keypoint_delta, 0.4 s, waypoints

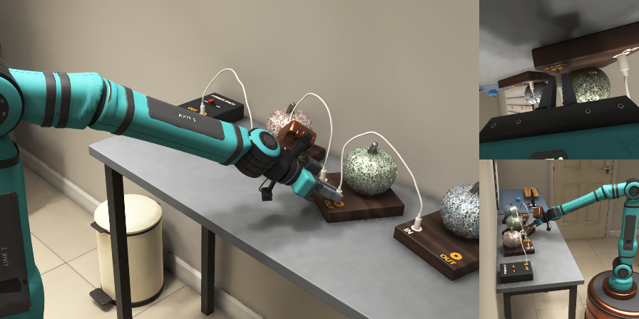R 241 716 1158, 83 53 16, -19 0 98, 12. Camera 1624, 2 48 88, 100 -3 0

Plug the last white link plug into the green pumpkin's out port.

R499513501498501510503501488
